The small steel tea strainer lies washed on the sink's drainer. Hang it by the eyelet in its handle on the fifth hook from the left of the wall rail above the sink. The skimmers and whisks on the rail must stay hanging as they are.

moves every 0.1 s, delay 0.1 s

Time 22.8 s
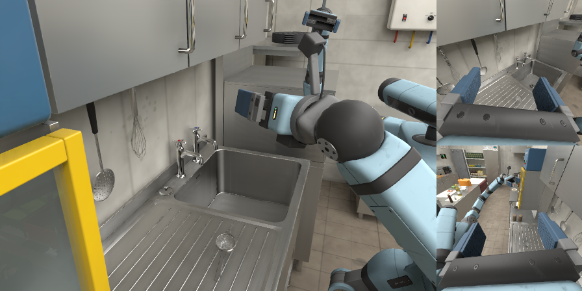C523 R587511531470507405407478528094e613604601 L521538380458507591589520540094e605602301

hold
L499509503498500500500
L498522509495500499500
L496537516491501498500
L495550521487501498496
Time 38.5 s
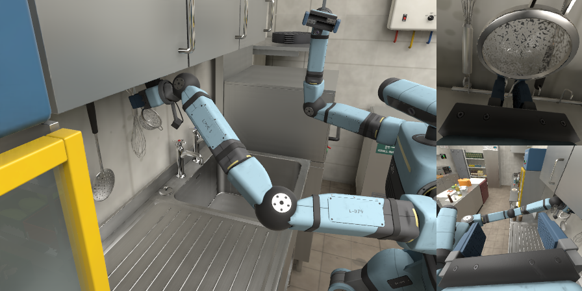C523 R587511531470507405407478528094e613604601 L437565478411532533465500406017e536607402

L489497504
L491499503
L493501502
L495502502
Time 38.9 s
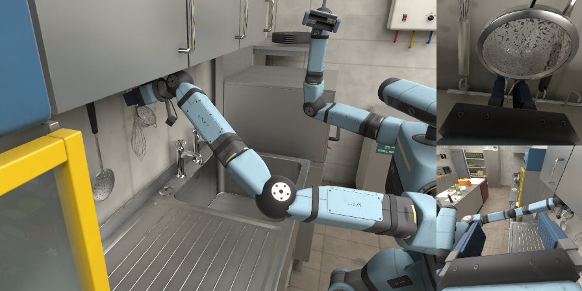C523 R587511531470507405407478528094e613604601 L433564479411532533466500406017e536603407

L497503502
L499504500
L499507500501500501500
L498508500501500502500
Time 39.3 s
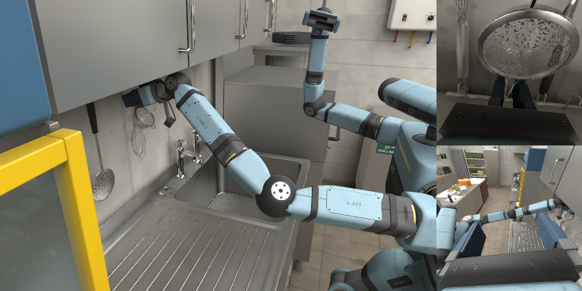C523 R587511531470507405407478528094e613604601 L432565480411532533466500406017e536603409

L495509502502500506500
L492509503504500511500
L490509504506500514500
L488508504506500516500e499519497
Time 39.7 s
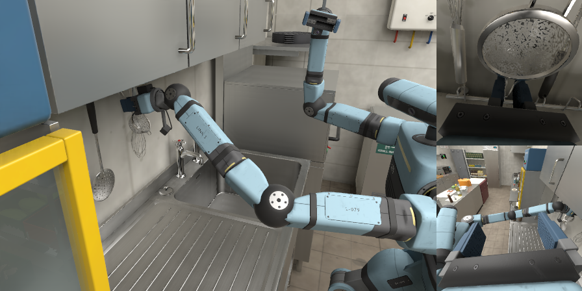C523 R587511531470507405407478528094e613604601 L429569481408519534466500406017e536609407

L487506504506500517500e499516499
L487505505506500517500
L487504506507500517500
L488503505507500517500
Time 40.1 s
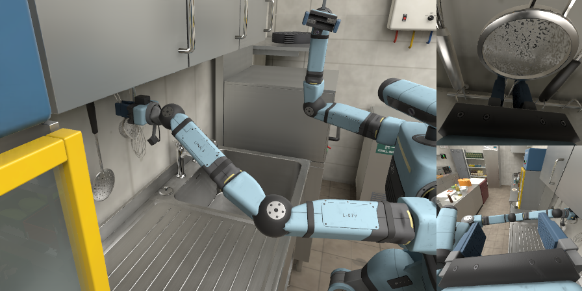C523 R587511531470507405407478528094e613604601 L423572483406492534466500406017e536616407

L492503504504500511500
hold
L500500500500500501500
hold
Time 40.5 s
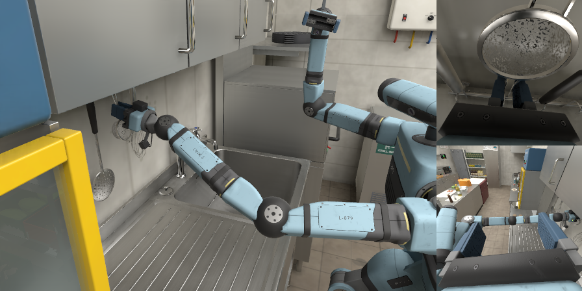C523 R587512531470507405407479528094e613604601 L420573484408478534465500406017e536622413

hold
L500500500500500500523
hold
hold
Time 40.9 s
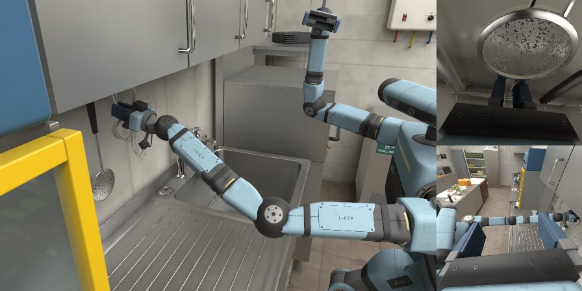C523 R587511531470507405407478528094e613604601 L421573484409478534465500406017e536622413

hold
hold
L504501498
L509503496
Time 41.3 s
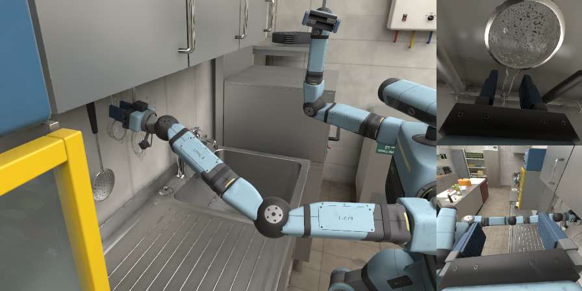C523 R587511531470507405407478528094e613604601 L421573484409478534465500406040e536622413

L516504493
L523505491500500500513
L527505489500500499500
L529504489500500498526
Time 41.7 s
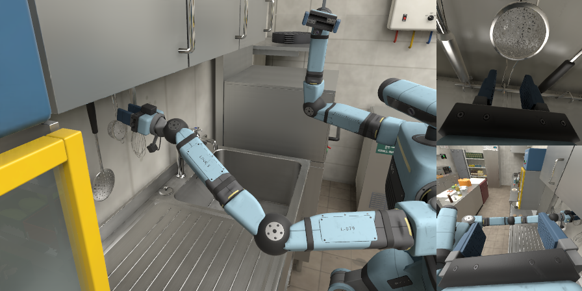C523 R587511531470507405407478528094e613604601 L429575481408478534465500406053e536629406

L531503488499500496500e502510469
L533504487498500494517e502505467
L535504486496500491500e502501469
L536505487495500489507e502497471
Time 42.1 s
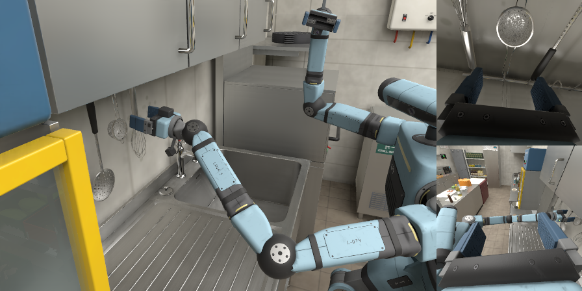C523 R587511531470507405407478528094e613604601 L443576475407486534466501406087e537634392

L530504489496501489500
L521503492497501491500
L512501496498500494500
hold
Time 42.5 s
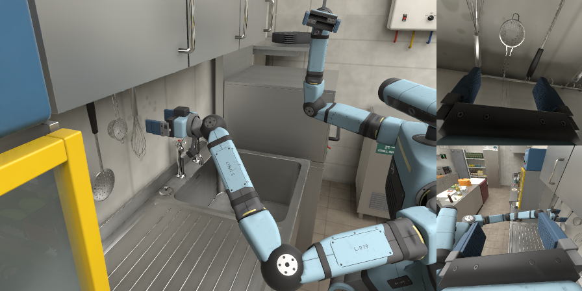C523 R587511531470507405407478528094e613604601 L455578471406501535465501406094e538633382

hold
hold
hold
L500500500
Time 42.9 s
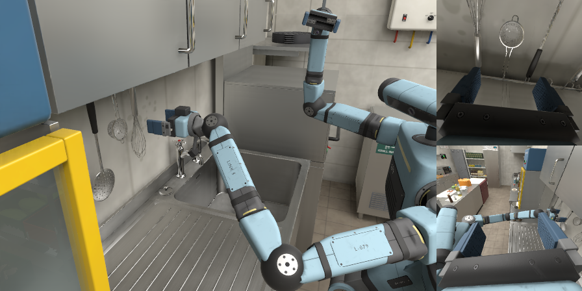C523 R587511531470507405407478528094e613604601 L456578471406503535465501406094e538633382

hold
hold
hold
hold
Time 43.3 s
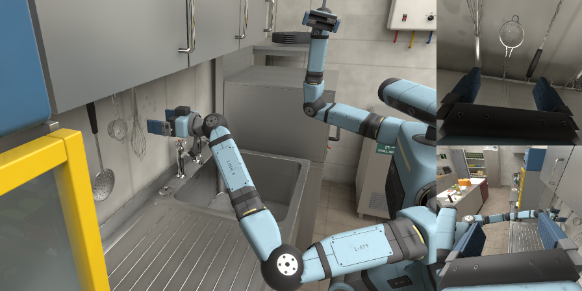C523 R587511531470507405407478528094e613604601 L456578471406503535465501406094e538633382

hold
hold
hold
hold
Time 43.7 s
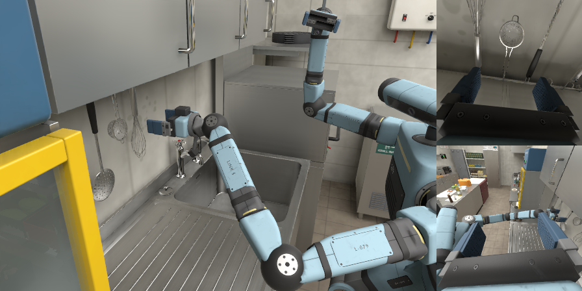C523 R587511531470507405407478528094e613604601 L456578471406503535465501406094e538633382

hold
hold
hold
hold
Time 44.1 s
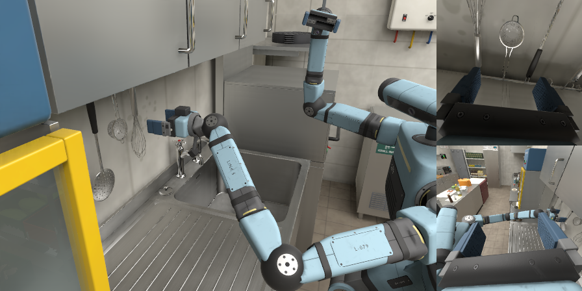C523 R587511531470507405407478528094e613604601 L456578471406503535465501406094e538633382

done
